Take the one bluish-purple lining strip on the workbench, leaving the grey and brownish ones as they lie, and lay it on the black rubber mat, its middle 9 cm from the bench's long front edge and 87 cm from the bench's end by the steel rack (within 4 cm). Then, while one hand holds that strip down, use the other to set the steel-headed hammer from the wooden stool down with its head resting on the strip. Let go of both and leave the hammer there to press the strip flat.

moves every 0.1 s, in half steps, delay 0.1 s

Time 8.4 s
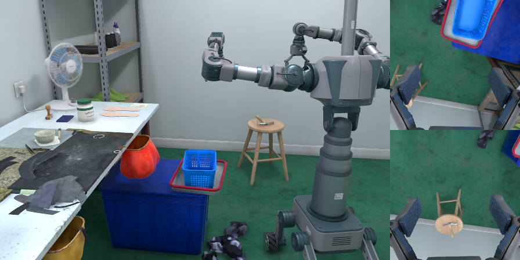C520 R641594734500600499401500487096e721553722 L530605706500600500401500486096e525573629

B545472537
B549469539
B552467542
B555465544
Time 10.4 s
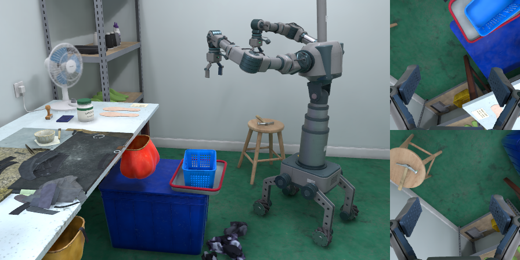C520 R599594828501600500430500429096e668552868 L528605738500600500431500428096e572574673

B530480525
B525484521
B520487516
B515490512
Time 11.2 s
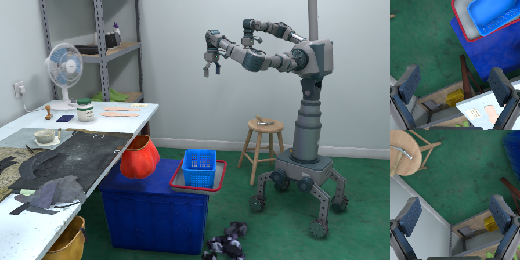C520 R588594838501600500437500423096e651552886 L526605741500600500438500422096e576574682

hold
hold
hold
hold
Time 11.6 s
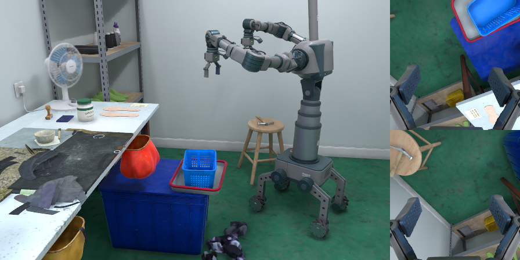C520 R588594837501600500437500423096e652552886 L526605741500600500438500422096e576573682

hold
hold
R522540527498508499496
R542584555493516496493
R551602567491518496500
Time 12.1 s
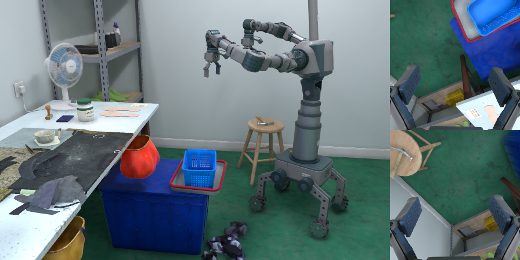C520 R590597839501600499435500424096e653554889 L526605741500600500438500422096e576573683

R549600567491516496496
R550598563492516494500
R550598561492518494496e551558544
R548598562493518496500e556550539
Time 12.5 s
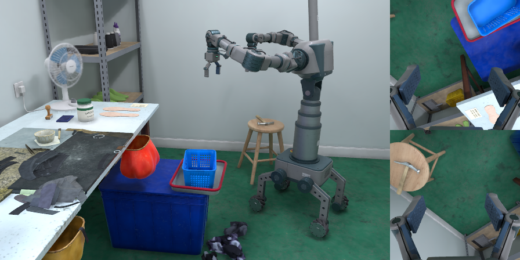C520 R600620854504600492426498433086e665569903 L526605741500600500438500422096e576573682

R546598562493518496496
R548598562493518496500
R548600564493518496497
R546598564493518496500
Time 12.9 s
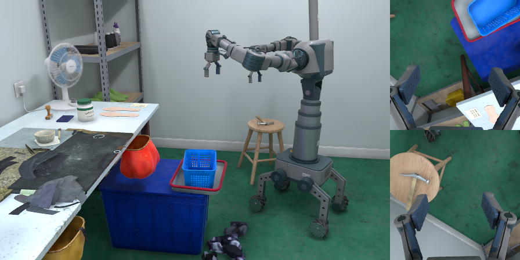C520 R610643868506599485417497444078e678581911 L526605741500600500438500422096e576573682

R548598562493518496496
R548598562493516496500
R548598564493518496496
R548600564493518496500e536542503
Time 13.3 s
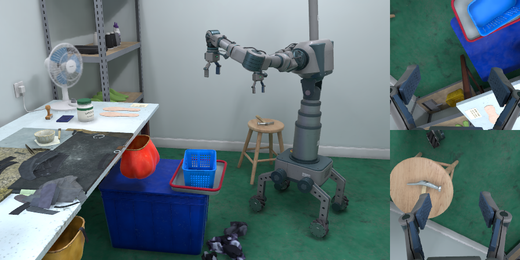C520 R619665882507597478410497456071e691593915 L526605741500600500438500422096e576573682

R546600564493518496497e527540499
R546598562493518496500
R548596562495518497496
R548598564495518497500
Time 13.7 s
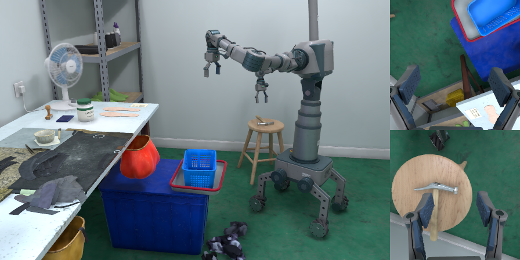C520 R629688896508595471405498469064e698602915 L526605741500600500438500422096e576573682

R543592559493516496500
R526556536
R509516512500504500500
hold
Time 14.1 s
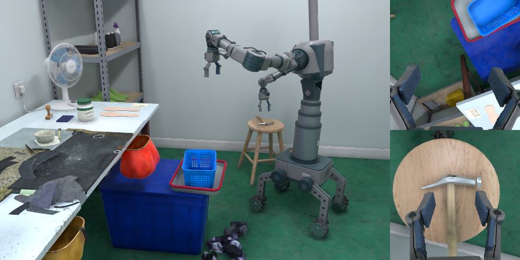C520 R637707907508594465402500479060e700611912 L526605741500600500438500422096e576573682

R501494498502500501500
R499496498
R500498500
R502502501500500500496
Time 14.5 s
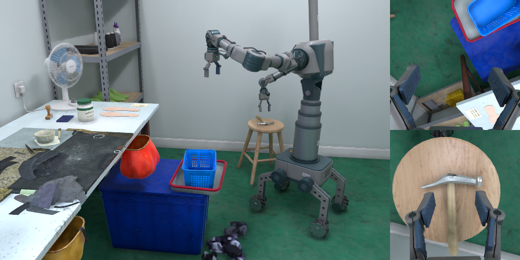C520 R637706907507594466402500480060e700611912 L526605741500600500438500422096e576573682

R506530507
R509560510500500500495
R511574511
R511570511500502500500
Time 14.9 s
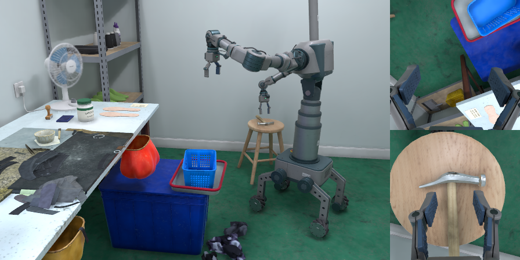C520 R638713909507594466402500480052e698615910 L526605741500600500438500422096e576573682

R508558506
R505548503
R502542501
R502536499
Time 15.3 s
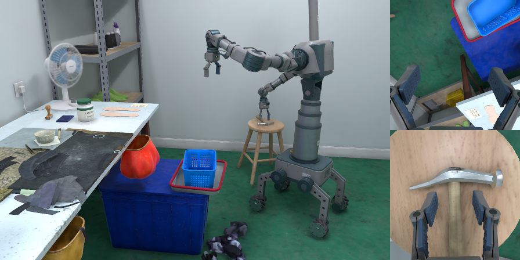C520 R640727910507594465402500481052e693624905 L526605741500600500438500422096e576573682

R502520499
hold
hold
hold
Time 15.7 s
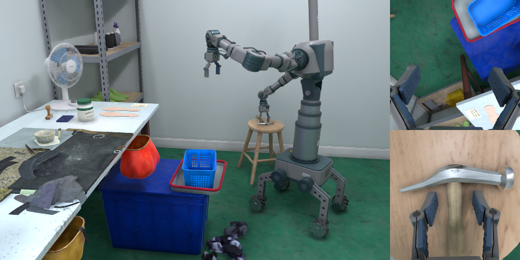C520 R639732910507594466402500481052e690628902 L526605741500600500438500422096e576573682

hold
R502498499501500502460
R502496499501500502460
R504496499500500500460
R501500498500500500462
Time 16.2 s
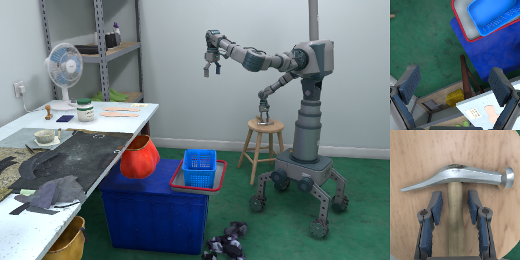C520 R640732911506594466402500481029e691628903 L526605741500600500438500422096e576573682

hold
hold
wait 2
R499462498
R501424498e529446538
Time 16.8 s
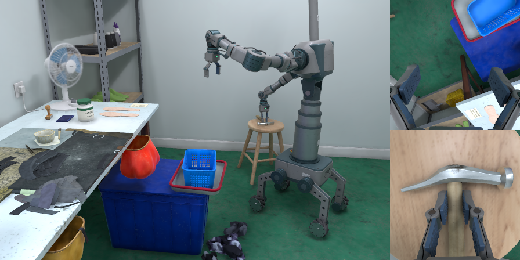C520 R640731910507594466402500481021e691628903 L526605741500600500438500422096e576573682

R504396501498502501500
R508388500498506501500
R512380499498512501500
R518374497498518501500
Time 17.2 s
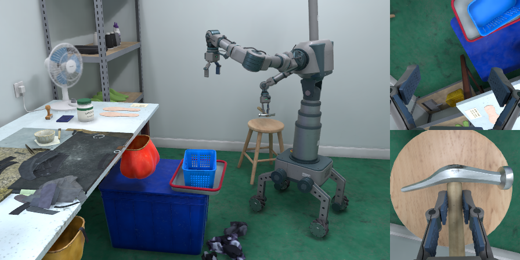C520 R641710910505594467401500484021e700614911 L526605741500600500438500422096e576574682

R521368494496522501500
R521368494496522501500
R521368494498522499500
R521368494498522499500e554446502
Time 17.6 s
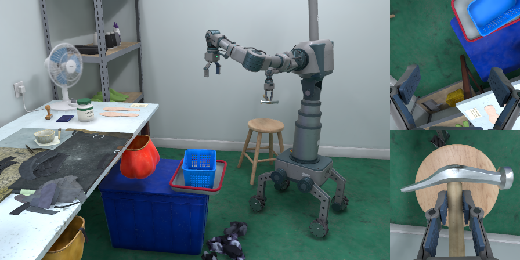C520 R645684909499594466400499500021e716600916 L526605741500600500438500422096e576574682

R521368494498522501500e551448499
R523368494498522501500e550456495
R523368494498522501500e545462492
R522368496498522501500e543464490
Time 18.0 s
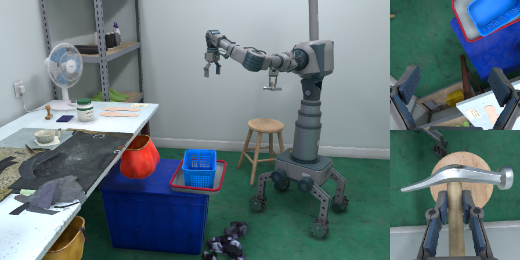C520 R650656908494594467401500517021e730589915 L526605741500600500438500422096e576573682

R522368496498522501500e537466490
R521376494498520501500
R514420496498512501500
R506468498
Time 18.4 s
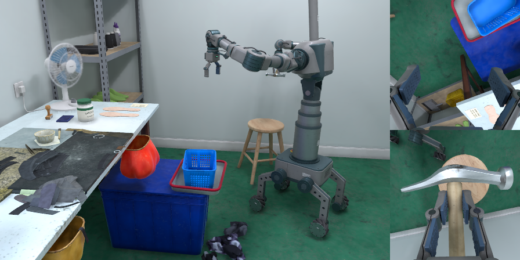C520 R654631907489594468405499531021e739582913 L526605741500600500438500422096e576573682

hold
R500494500
hold
hold
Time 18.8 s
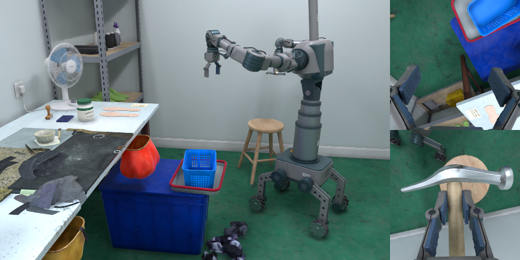C520 R654630907489594467405500532021e740581913 L526605741500600500438500422096e576573682

R504492499
R504490499
hold
hold
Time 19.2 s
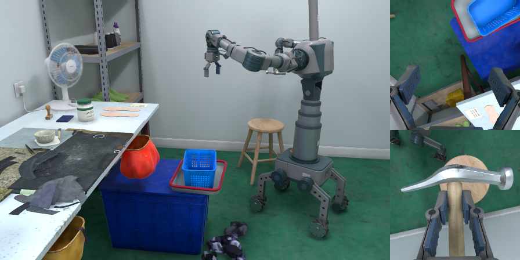C520 R654629907489594468405500532021e740581913 L526605741500600500438500422096e576573682

hold
B499501500
B497505501
R501494498 B493511503
B488517505
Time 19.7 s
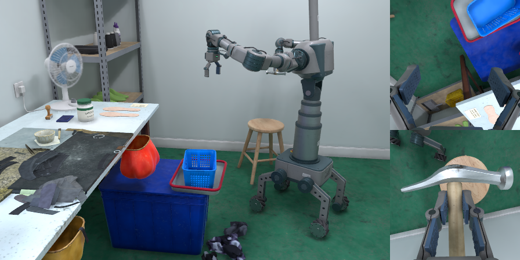C520 R654630906489594467405500532021e740581912 L527605740500600499438499422096e576573681

B483523506
B479529508
B476535509
B472540510
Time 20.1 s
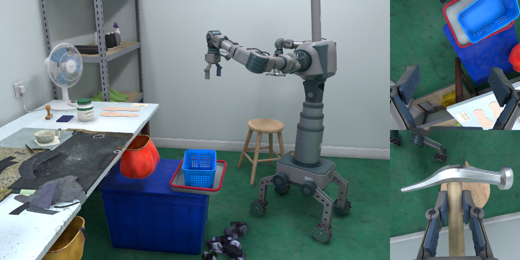C520 R651630892490594467404500529021e736581901 L527605723500600499440499420096e577574667

B469544512
B466547513
B463550514
B461553515
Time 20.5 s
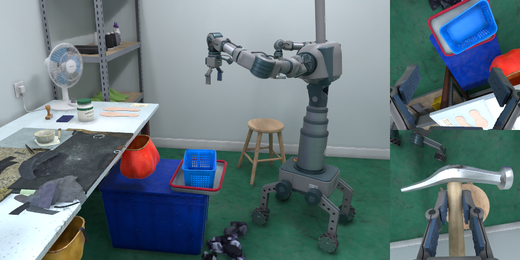C520 R645629866491594467403500526021e730581880 L527605693500600500443500418096e580574641

B460556515
B459557515
B458558516
B458558516
